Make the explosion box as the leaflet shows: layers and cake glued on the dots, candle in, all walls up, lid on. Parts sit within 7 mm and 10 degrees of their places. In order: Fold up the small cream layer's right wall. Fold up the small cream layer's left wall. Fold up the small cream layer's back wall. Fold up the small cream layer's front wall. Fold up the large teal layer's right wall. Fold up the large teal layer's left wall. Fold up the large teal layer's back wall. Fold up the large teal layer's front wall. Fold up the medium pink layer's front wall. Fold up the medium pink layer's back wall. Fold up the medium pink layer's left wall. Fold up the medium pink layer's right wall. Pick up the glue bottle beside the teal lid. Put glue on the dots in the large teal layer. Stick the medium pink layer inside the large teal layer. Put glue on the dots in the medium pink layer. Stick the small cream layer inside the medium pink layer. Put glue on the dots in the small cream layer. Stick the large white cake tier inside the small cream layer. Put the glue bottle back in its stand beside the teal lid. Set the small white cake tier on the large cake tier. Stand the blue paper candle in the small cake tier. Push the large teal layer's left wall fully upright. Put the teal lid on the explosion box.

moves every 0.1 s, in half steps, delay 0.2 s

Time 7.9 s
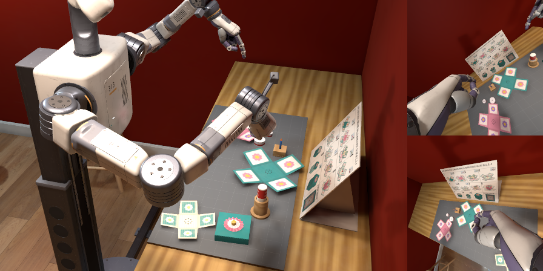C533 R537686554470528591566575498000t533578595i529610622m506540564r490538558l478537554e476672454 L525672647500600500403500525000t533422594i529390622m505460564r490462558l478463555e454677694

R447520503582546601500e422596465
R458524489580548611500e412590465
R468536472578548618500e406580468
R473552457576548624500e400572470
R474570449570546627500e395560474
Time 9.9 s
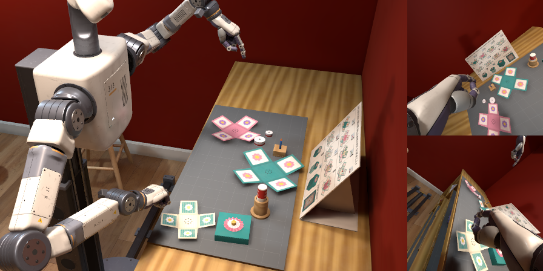C533 R463759531524595521550470581000t533578595i529610622m506540564r490538558l478537554e398702433 L525671647500600500403500525000t533422594i529390622m505460564r490462558l478463555e454677694

R484502500
R496500501500500503500
R500500500
hold
hold
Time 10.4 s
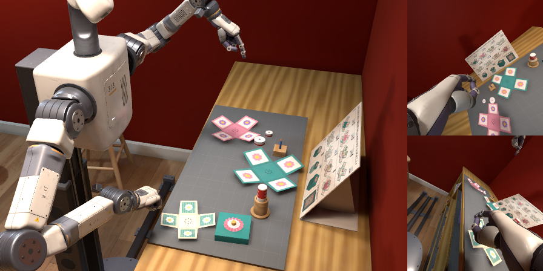C533 R458760531514597521555474579000t533578595i529610622m506540564r490538558l478537554e397701433 L525671647500600500403500525000t533422594i529390622m505460564r490462558l478463555e454677694

hold
Le507508496
Le515518493
Le519524489
Le521524487
Le521524487
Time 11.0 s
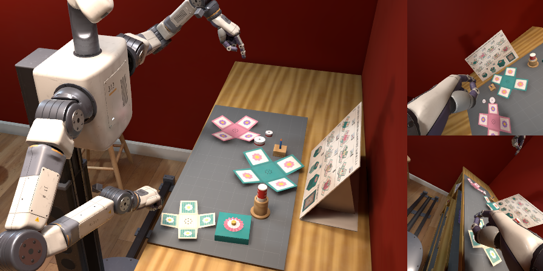C533 R458760531515597521555474580000t533578595i529610622m506540564r490538558l478537554e397701433 L525671647500600500403500525000t533422594i529390622m505460564r490462558l478463555e457679693

Le525526486
Le527526485
R502500496 L503512482501508502500
R503502492 L505532456503520503500
R504504486 L503550434504528502500e503510495
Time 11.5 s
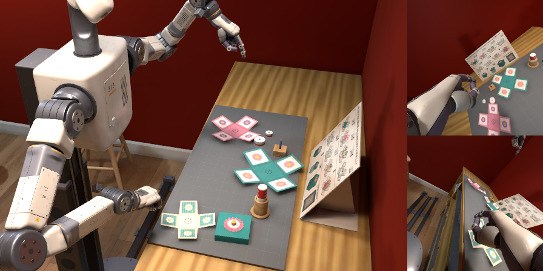C533 R458760531515597521555474580000t533578595i529610622m506540564r490538558l478537554e397701433 L525672647500600500403500525000t533422594i529390622m505460564r490462558l478463555e462685690

R505502485 L503560421504530502500
R506502482 L502564414503530503500
R507502483 L502566414503530503500
R507504483 L501566412501530502500
R506504482 L499568411501530502500
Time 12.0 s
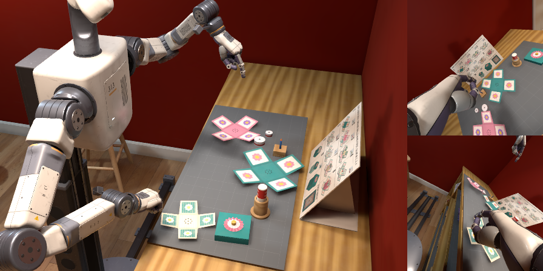C533 R459761527515597521555474580000t533578595i529610622m506540564r490538558l478537554e398697431 L526686628497600504412496548000t533422594i529390622m505460564r490462558l478463555e464684690

R506502482 L498566412503530503500e534474497
R507502483 L496564416503528503500e548514476
R507504483 L498566415501528502500e556558454
R507504483 L495568412501530502500
R507504483 L493568413501530502500
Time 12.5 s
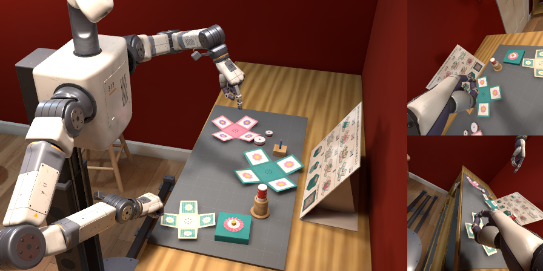C533 R461762523515597521555474580000t533578595i529610622m506540564r490538558l478537554e399693429 L525703607496600509428491569000t533422594i529390622m505460564r490462558l478463555e474684685

R504504483 L491568413504530502500
R504504483 L489568414504530502500
R506504482 L489568414504530502500
R507504483 L488568415503530503500
R507506483 L486568414503530503500
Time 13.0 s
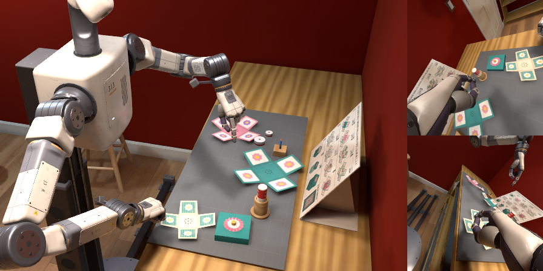C533 R462763519515597521555474580000t533578595i529610622m506540564r490538558l478537554e400690427 L523720585497599513449487585000t533422594i529390622m505460564r490462558l478463555e485702668

R507506483 L485568415501530502500
R504506483 L482570415501530502500
R505506485 L482570418504530502500
R505508485 L482570418504528502500
R507508483 L480570419503528503500
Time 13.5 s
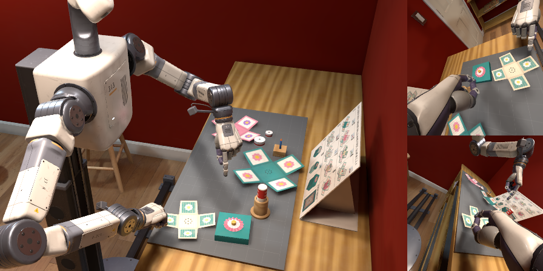C533 R464764515515597521555474580000t533578595i529610622m506540564r490538558l478537554e402687425 L519739563498599516474484595000t533422594i529390622m505460564r490462558l478463555e490713650

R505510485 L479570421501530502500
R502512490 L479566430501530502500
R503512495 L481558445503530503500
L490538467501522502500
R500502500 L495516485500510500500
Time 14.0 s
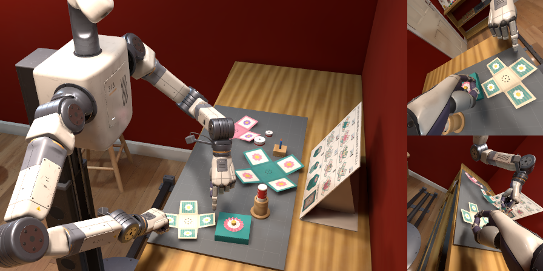C533 R465767511514597521555474580000t533578595i529610622m506540564r490538558l478537554e403685425 L514756543501598520501480598000t533422594i529390622m505460564r490462558l478463555e492719632

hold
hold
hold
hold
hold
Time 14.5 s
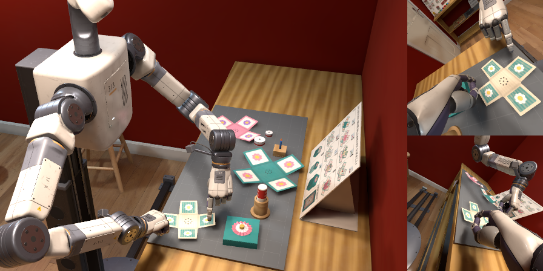C533 R465767511515597521555474580000t533578595i529610622m506540564r490538558l478537554e403685425 L513760541502598521508479598000t533422594i529390622m505460564r490462558l478463555e492720630

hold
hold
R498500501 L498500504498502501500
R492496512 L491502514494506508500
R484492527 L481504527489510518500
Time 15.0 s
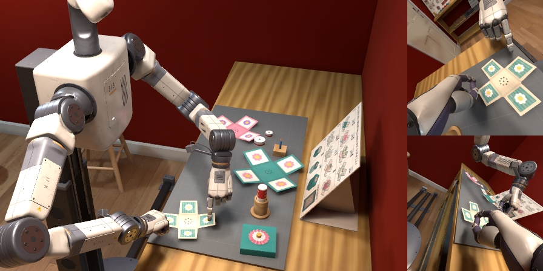C533 R465767511515597521555474580000t533578595i529610622m506540564r490538558l478537554e403685425 L513760541501598520508479598000t533422594i529390622m505460564r490462558l478463555e492720631

R474492541 L473510539484512522500
R471496543 L470514545484514522500
R478504535 L476520537484514522500
R486514523 L486522523484512522500
R494512511502500499500 L495516510491508514500
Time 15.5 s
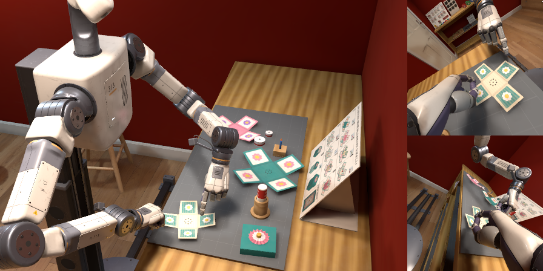C533 R460766519515597521555474580000t533578595i529610622m506540564r490538558l478537554e398692428 L506762548488599510520492598000t533422594i529391622m505460564r490462558l478463555e487720641

L500508503497504505500
hold
hold
hold
R500528500 L497530500
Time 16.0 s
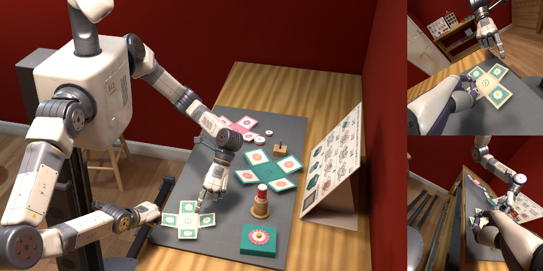C533 R459768521515596522555474579000t533578595i529610622m506540564r490538558l478537554e397694429 L505765550480598505525500597000t533422594i529390622m505460564r490462558l478463555e486720642

R500554500498500501500 L494558500501500502500
R500556500 L494560500
R501538502 L499538498
R503522500 L500520500
R506508500 L500510500
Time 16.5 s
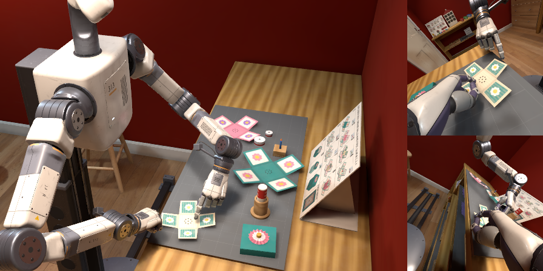C533 R459777521515597521555474580000t533578595i529610622m506540564r490538558l478537554e398699432 L504774550479598506525500597000t533422594i529391622m505460564r490462558l478463555e484723641

R507502499
R510498499
R513486499 Li499500500
R518474500
R526466499
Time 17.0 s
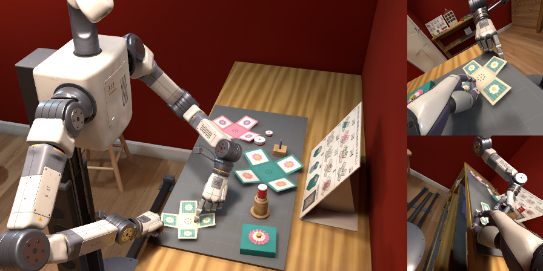C533 R461778521515597521555474580000t533578595i529609622m506540564r490538558l478537554e400700432 L504776550479598505525501597000t533422594i529390621m505460564r490462558l478463555e483723640

R537464500i499501499
R547470499
R551478501
R551490501 Li499501500
R548502501
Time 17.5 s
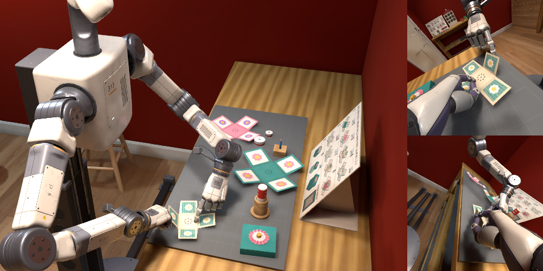C533 R469770521515597521555474580000t533578595i529610621m506540564r490538558l478537554e407698430 L504776550479598505525501597000t533422594i529390621m505460564r490462558l478463555e483723641

R540516500
R531526499
R520530499
R511528498i500499501
R504526499
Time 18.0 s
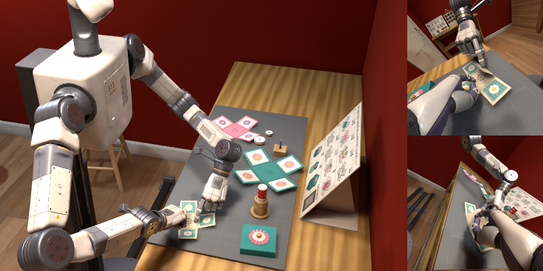C533 R479773521515597521555474580000t533578595i529610621m506540564r490538558l478537554e415700432 L504776550479598505525501597000t533422594i529390621m505460564r490462558l478463555e483723640

R499524498i500499501 L503500500
R497516500 L511486501i498501501
L527470500
L547462499i500501500
L562470502i501500500
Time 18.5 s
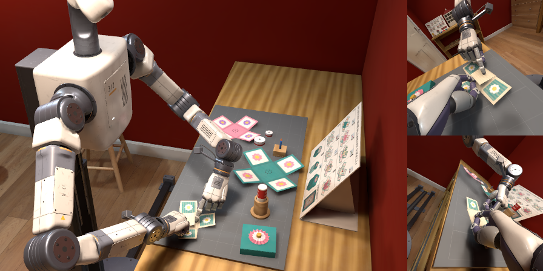C533 R480778521515597521555474579000t533578595i528611621m506540564r490538558l478537554e416702433 L506774550479598505525500597000t533422594i528390621m505460564r490462558l478463555e485722640

L579488500
Ri501498501 L582504500
L555524500
L517538501
Ri500498500 L490530501
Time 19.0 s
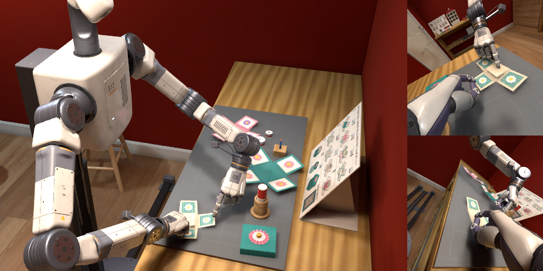C533 R480778521515597521555474579000t533578595i529612621m506540564r490538558l478537554e416702433 L523770550479598505525500597000t533422594i528390622m505460564r490462558l478463555e493718633

L484512500
Ri500497501 L487502501
Ri500496501 L490498501
Ri500495502 L489488499
L483476499
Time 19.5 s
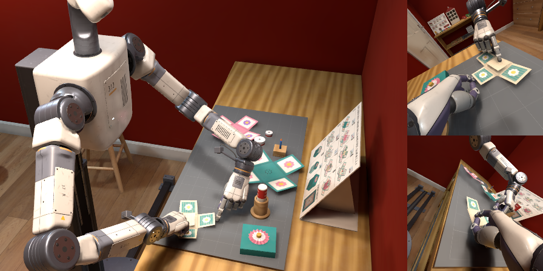C533 R480778521515597521555474579000t533578595i529612621m506540564r490538558l478537554e416702433 L522775550480598506525500597000t533422594i528390622m505460564r490462558l478463555e491720634

R499502498 L473466500
L463464500i501499499
Ri499496501 L455470500i502499499
L449478499
L448490501
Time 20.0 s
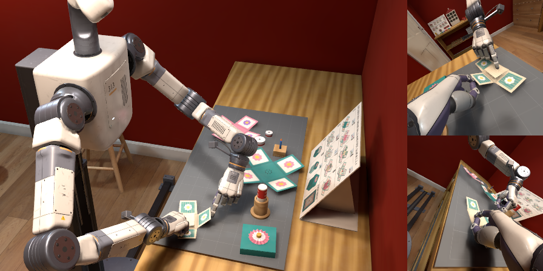C533 R480778521515596522555474579000t533578595i530610621m506540564r490538558l478537554e416702433 L515768550480598505525500597000t533422594i528390621m505460564r490462558l478463555e489720638

L449502499
Ri499496502 L460516500
L473520500
Ri499496502 L497504500i500501501
R502500499i499497501 L520484499
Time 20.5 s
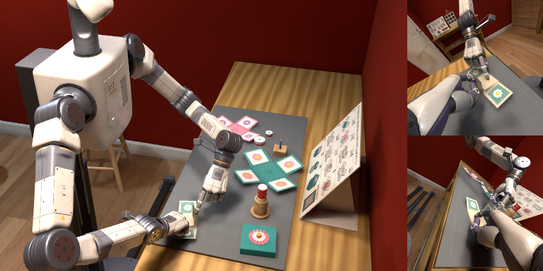C533 R480778521515596522555474579000t533578595i529609621m506540564r490538558l478537554e416702433 L503768550480598506525500597000t533422594i529390621m505460564r490462558l478463555e484722642

R499490498 L541482499
R493476498 L548494501
R476472500 L535502501
R460478500i500502499 Li499500500
R464504502i500503499 L497498500
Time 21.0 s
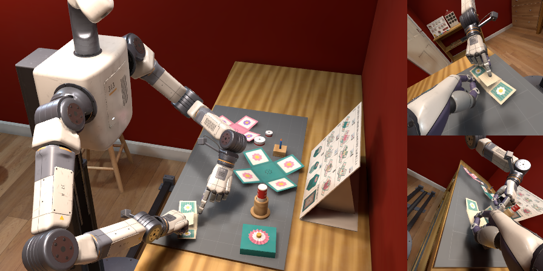C533 R479775521515597521555474580000t533578595i528607622m506540564r490538558l478537554e413700432 L510766550479598506525500597000t533422594i529390622m505460564r490462558l478463555e488720640

R484524500 L486496499
R500530500 L473498500
R506520500i500501500 L463504500
R503510500 L463518500
L469530501
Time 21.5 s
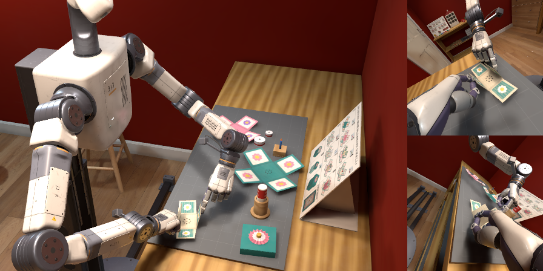C533 R473778521514597521555474580000t533578595i529610621m506540564r490538558l478537554e410702432 L507766550479598506525500597000t533422594i528391622m505460564r490462558l478463555e486721641

L480534501
Ri500499500 L490530501
L493530501i502500500
L493530501
R499502498
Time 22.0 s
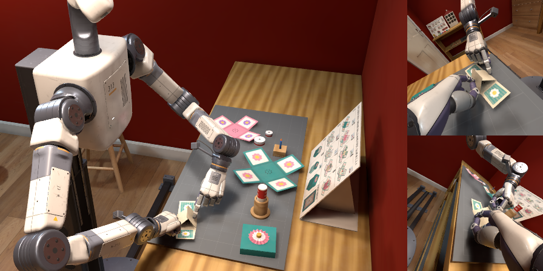C533 R474778521515597521555474580000t533578595i529610621m506540564r490538558l478537554e410702432 L503772550479598504524501597000t533422594i526388621m505460564r490462558l478463555e483723642

Li504503501
Li504504501
Li505505502
Li505506502
Li505507502
Li506508502
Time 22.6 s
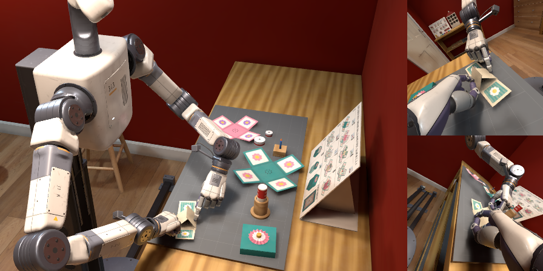C533 R473778521515597521555474580000t533578595i530610621m506540564r490538558l478537554e410702432 L503773550479598502523503597000t533422594i525386620m505460564r490462558l478463555e482723642

Ri498499500
Li507507502
R510492499i498499501 L500504503i507507503
R526480499 L511488501i507508503
R530476498i497499501 L526470499i507509503
R520484499i497500500 L534458497i504507503
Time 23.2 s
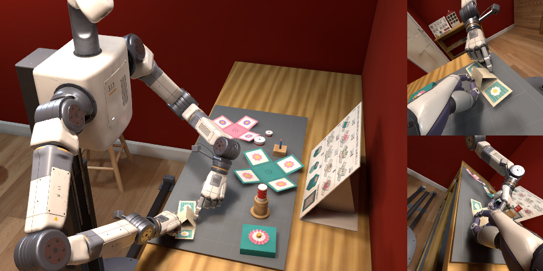C533 R475777521515597521554474580000t533578595i530609622m506540564r490538558l478537554e412701432 L504773550479598504524501597000t533422594i530390621m505460564r490462558l478463555e483723641

R493490501 L531464497i499500500
R467488502i501501500 L517482498i496496499
R459496501 L502494499i495495498
R474516501 L492496499i497496499
R493530501i501500500 L482498500
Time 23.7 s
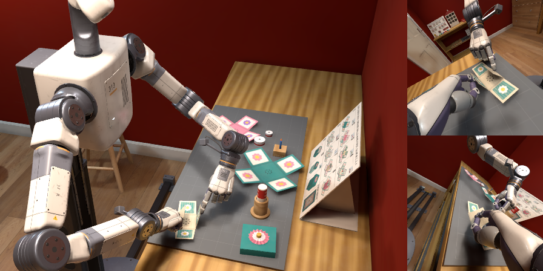C533 R473773521515597521555475580000t533578595i528610622m506540564r490538558l478537554e409700431 L509766549479598506525500597000t533422594i530392622m505460564r490462558l478463555e488720639

R503526500 L470500502
R504516499i500501499 L462510502
Ri500500499 L462526502
R500502500 L473534502
L486532502
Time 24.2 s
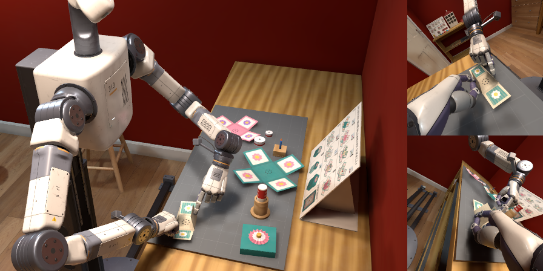C533 R472778521515597521555474580000t533578595i529610621m506540564r490538558l478537554e409701432 L502768550480598506525500597000t533422594i529390621m505460564r490462558l478463555e484722642

L494528500
R500500500i500499501 L499524498
Ri499499501 L500518500
Ri499500500
hold
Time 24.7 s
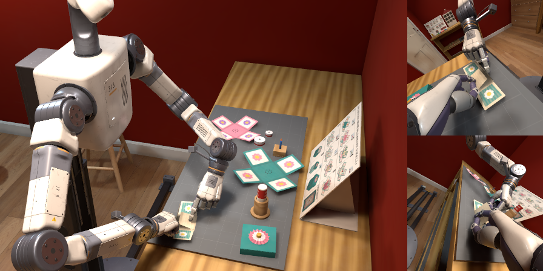C533 R472778521515597521555474580000t533578595i529609622m506540564r490538558l478537554e409702432 L500774550479598506525500597000t533422594i529390621m505460564r490462558l478463555e482724642

hold
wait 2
R500498500 L499490496
R501496502 L501480492
R498496501 L506468492
R498496501 L517464496
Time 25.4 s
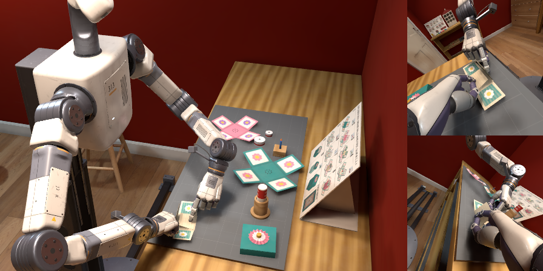C533 R472778521515597521555474580000t533578595i529609621m506540564r490538558l478537554e409702432 L500773549480598506525500597000t533422594i529390621m505460564r490462558l478463555e482723641

R494480500 L531462497
R493458501 L540464494
R493436501 L530464495
R498428501 L514462498
R510442499 L493466501
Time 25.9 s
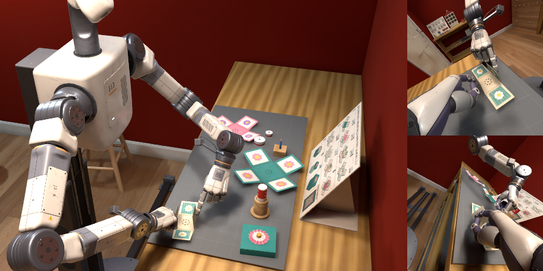C533 R471770522515597521555474580000t533578595i528610621m506540564r490538558l478537554e407698431 L507764548480598506525500597000t533422594i529390621m505460564r490462558l478463555e488721639

R524464497 L474474504
R537486497 L461488504
R544504496 L457504505
R531526497 L471524504
R511538498 L490538501
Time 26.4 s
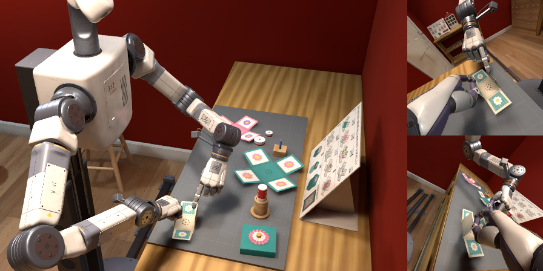C533 R477762521514597521555474580000t533578595i528610621m506540564r490538558l478537554e411696429 L500758548480598506525500597000t533422594i529390621m505460564r490462558l478463555e486720642

R486530502 L511530498
R469514503 L529514496
R459504504 L540504494
R459500504 L541500496
R471478504 L529480496
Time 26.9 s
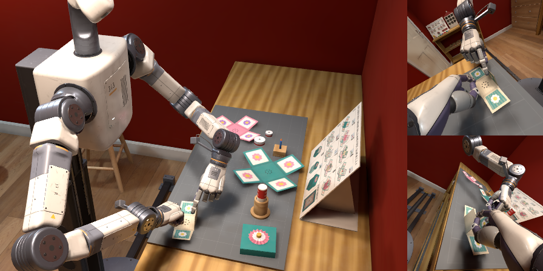C533 R474768521515597521555474580000t533578595i528610621m506540564r490538558l478537554e409698430 L504764548479598506525500597000t533422594i529390621m505460564r490462558l478463555e486721640

R484460503 L517460498
R496466501 L506464500
hold
R500498500
hold
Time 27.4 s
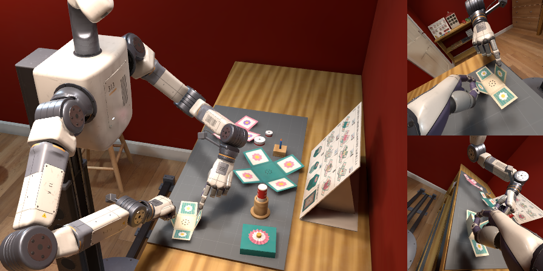C533 R470762522515597521555474580000t533578595i528610621m506540564r490538558l478537554e405695429 L508758548480598506525500597000t533422594i529390621m505460564r490462558l478463555e490719639

hold
R503498485499508508500 L491500505495504485500
R507498468499514514500 L481500511491508474500
R510498454499518517500 L473502518488508468500
R512498447497518518500 L469502519488508468500
R511500443497518518500 L469504519488510465500
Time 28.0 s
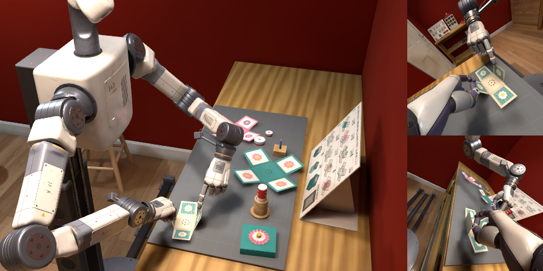C533 R470762518510598520561478576000t533578595i528610621m506540564r490538558l478537554e404692427 L506758549491600502529501596000t533422594i529390621m505460564r490462558l478463555e486719645

R511502443497518518500 L470506521488510465500
R513504441497518518500 L470510521488510468500
R511506445497518518500 L472514519488510468500
R510514457497518518500 L481516514488510468500
R508518469497516518500 L487516509489508469500
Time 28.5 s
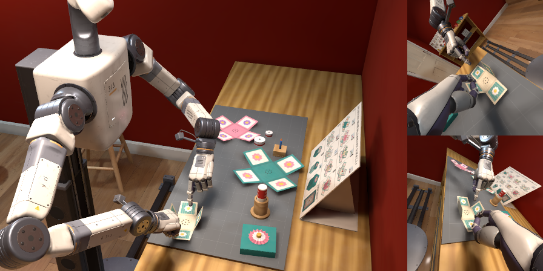C533 R473762503497598518575491565000t533578595i528610621m506540564r490538558l478537554e404684424 L500760554521597491537501593000t533422594i529390621m505460564r490462558l478463555e476718658

R505512485498510513500 L493512504493506480500
hold
hold
hold
R500528500 L502532499
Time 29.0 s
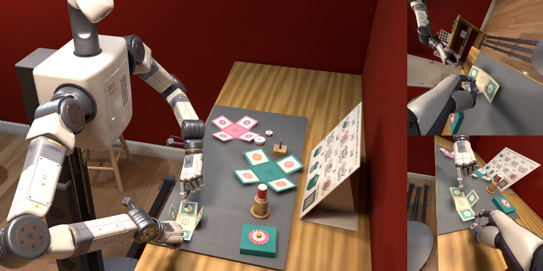C533 R474765497488598517582500558000t533578595i528610621m506540564r490538558l478537554e405684424 L498762555537591483542500591000t533422594i529390621m505460564r490462558l478463555e471718662

R500554500502500499500 L502562496
R500556500 L502560496
R500540500 L502538499
R501522504 L500520500
R500508506 L498510501
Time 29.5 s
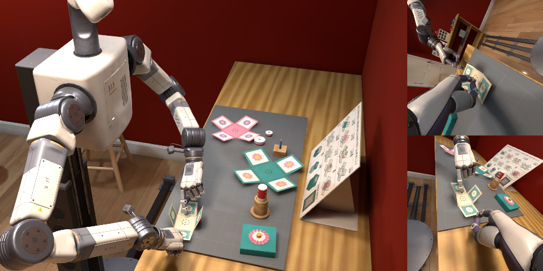C533 R474774497488598517582500558000t533578595i528610621m506540564r490538558l478537554e406690426 L498772554537591483542500591000t533422594i529390621m505460564r490462558l478463555e469720661

R501500507
R502498509
R503488513 Li502501500
R502474517
R502466527
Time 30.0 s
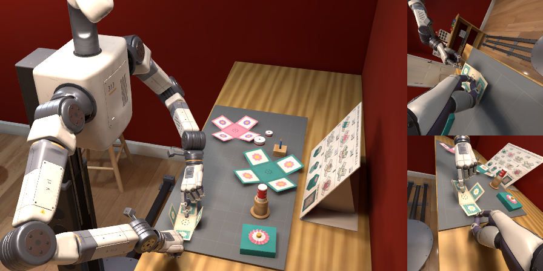C533 R474775499488598517582500558000t533578595i528609621m506540564r490538558l478537554e406691427 L498774554536591482542501591000t533422594i527390621m505460564r490462558l478463555e469720661

R505464536i502501500 Li503501500
R508470546
R506478550i502501500
R506490550i501501500
R507500547 Li503502501
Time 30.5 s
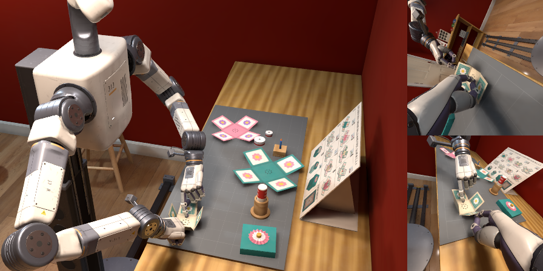C533 R475767508488598517582500558000t533578595i529609622m506540564r490538558l478537554e408695429 L498774554536591482542501591000t533422594i528390621m505460564r490462558l478463555e469720661

R504516539
R504526529i500501499
R503530519i500502499
R502528511i500501499
R500528503
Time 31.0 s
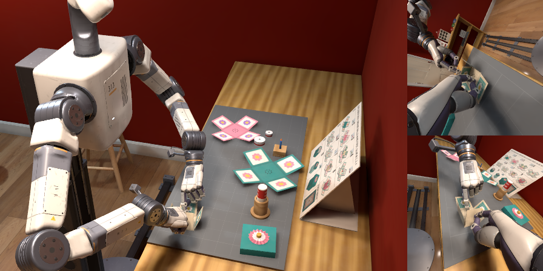C533 R476770518488598517582500558000t533578595i530610621m506540564r490538558l478537554e411704434 L498774554536591482542501591000t533422594i529390621m505460564r490462558l478463555e469720661

R499524498i499499500 L500504503
R500516497i499499501 L501488513
L502472527i503502501
L508464546i501500501
Ri498497501 L508470562i498499500
